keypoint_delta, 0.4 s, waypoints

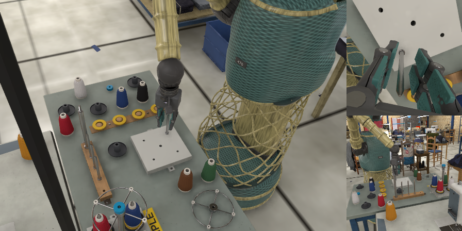R 25 873 831, -1 100 0, -96 -1 27, 30. Base. Camera 980, 4 71 70, 100 -6 0

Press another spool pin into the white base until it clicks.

R488431488500500500500500500 B500500500
